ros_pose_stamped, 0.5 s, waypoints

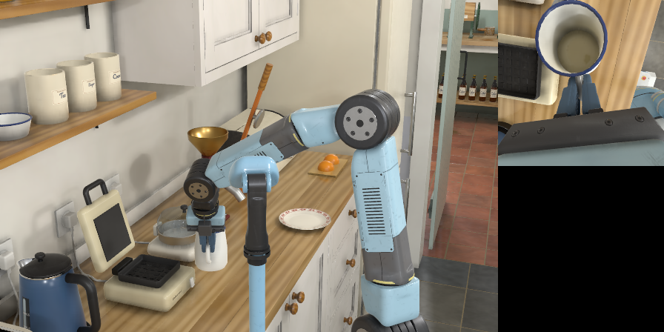R 295 506 1081, 30 10 -95, 32 -95 0, 11. Camera -1125 -168 1855, 88 34 -33, 36 -93 -1
pose: {position: {x: 0.2946, y: 0.5057, z: 1.0813}, orientation: {x: -0.974, y: -0.162, z: -0.159, w: 0.026}}
gripper: {position: 0.0106}

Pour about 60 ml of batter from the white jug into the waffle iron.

pose: {position: {x: 0.1914, y: 0.5555, z: 1.1242}, orientation: {x: -0.994, y: -0.098, z: -0.047, w: 0.006}}
gripper: {position: 0.0003}
